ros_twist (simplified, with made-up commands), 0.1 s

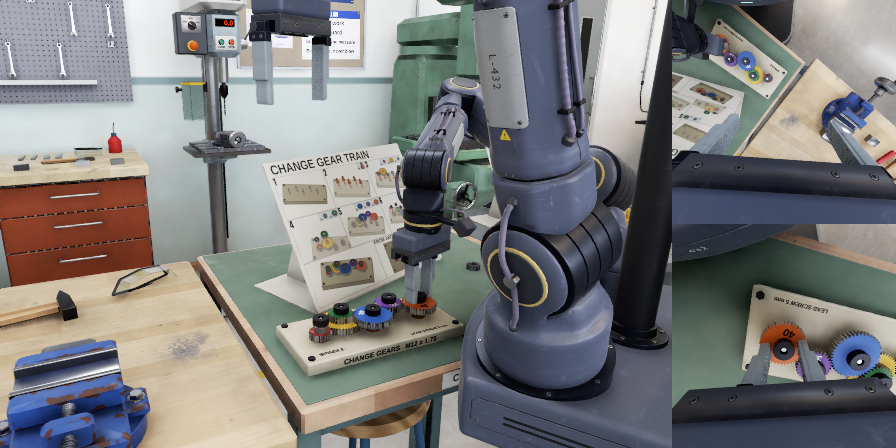R 301 -35 67, 0 0 -100, 23 97 0, 33. L 402 193 418, 0 0 -100, 0 100 0, 110. Base. Camera -18 764 449, 50 -81 -29, -85 -53 1

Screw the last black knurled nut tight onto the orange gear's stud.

right_twist: {linear: {x: 0.000, y: 0.000, z: 0.000}, angular: {x: 0.01, y: 0.00, z: 2.01}}
right_gripper: {position: 0.033}
left_twist: {linear: {x: 0.000, y: 0.000, z: 0.000}, angular: {x: 0.00, y: 0.00, z: 0.00}}
left_gripper: {position: 0.110}
cmd_vel: {linear: {x: 0.000, y: 0.000}, angular: {z: 0.00}}
